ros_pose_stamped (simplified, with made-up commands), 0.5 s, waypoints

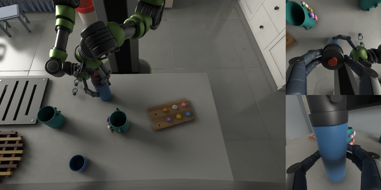R 420 -46 841, 64 75 -17, 76 -65 0, 54, tips 0 -36 145, 12 35 146, -12 35 146. L 422 -47 947, 0 0 -100, -43 -90 0, 46, tips 0 31 145, 12 -32 146, -12 -33 146. Base. Camera 789 123 1501, -45 2 -89, 2 100 2
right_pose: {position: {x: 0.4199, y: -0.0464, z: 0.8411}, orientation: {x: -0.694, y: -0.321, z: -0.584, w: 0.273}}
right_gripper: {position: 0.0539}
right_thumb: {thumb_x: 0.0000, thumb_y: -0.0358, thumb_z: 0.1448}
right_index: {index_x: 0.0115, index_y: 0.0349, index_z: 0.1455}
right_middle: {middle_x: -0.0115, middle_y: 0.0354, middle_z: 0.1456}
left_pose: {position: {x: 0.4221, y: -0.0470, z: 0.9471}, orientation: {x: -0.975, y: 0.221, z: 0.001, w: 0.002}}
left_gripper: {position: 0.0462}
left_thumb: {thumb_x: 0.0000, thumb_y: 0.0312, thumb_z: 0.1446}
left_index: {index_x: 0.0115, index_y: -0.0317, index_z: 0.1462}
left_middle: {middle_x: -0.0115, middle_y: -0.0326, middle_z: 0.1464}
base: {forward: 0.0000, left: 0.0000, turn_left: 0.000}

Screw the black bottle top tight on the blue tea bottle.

right_pose: {position: {x: 0.4198, y: -0.0461, z: 0.8413}, orientation: {x: -0.694, y: -0.322, z: -0.584, w: 0.273}}
right_gripper: {position: 0.0391}
right_thumb: {thumb_x: 0.0000, thumb_y: 0.0056, thumb_z: 0.1292}
right_index: {index_x: 0.0115, index_y: -0.0001, index_z: 0.1331}
right_middle: {middle_x: -0.0115, middle_y: -0.0006, middle_z: 0.1323}
left_pose: {position: {x: 0.4231, y: -0.0473, z: 0.9477}, orientation: {x: -0.974, y: 0.226, z: 0.002, w: 0.001}}
left_gripper: {position: 0.0511}
left_thumb: {thumb_x: 0.0000, thumb_y: 0.0333, thumb_z: 0.1446}
left_index: {index_x: 0.0115, index_y: -0.0350, index_z: 0.1463}
left_middle: {middle_x: -0.0115, middle_y: -0.0360, middle_z: 0.1466}
base: {forward: 0.0000, left: -0.0001, turn_left: 0.000}
